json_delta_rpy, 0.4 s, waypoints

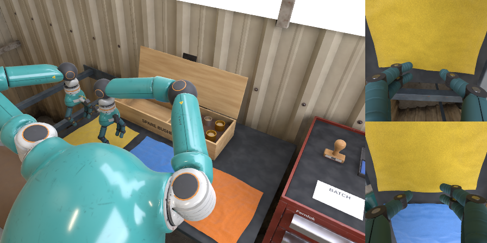R 375 195 61, 0 0 -100, 98 -20 0, 50, tips 0 -34 146, 12 33 147, -12 33 147. L 428 396 62, 0 0 -100, -98 20 0, 50, tips 0 34 146, 12 -33 147, -12 -33 147. Base. Camera -280 -339 789, 74 27 -62, 36 -93 2

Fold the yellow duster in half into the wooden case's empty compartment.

{"right": {"position": {"x": 2.9, "y": 1.0, "z": -43.7}, "grip": 0.39, "thumb": {"thumb_x": 0.0, "thumb_y": 0.1, "thumb_z": -0.1}, "index": {"index_x": 0.0, "index_y": -0.2, "index_z": 0.2}, "middle": {"middle_x": 0.0, "middle_y": 0.1, "middle_z": -0.1}}, "left": {"position": {"x": -5.4, "y": -2.1, "z": -44.1}, "grip": 0.39, "thumb": {"thumb_x": 0.0, "thumb_y": 0.4, "thumb_z": 0.4}, "index": {"index_x": 0.0, "index_y": 0.2, "index_z": 0.2}, "middle": {"middle_x": 0.0, "middle_y": 0.2, "middle_z": 0.2}}, "base": {"forward": -0.1, "left": -0.1, "turn_left": 0.0}}
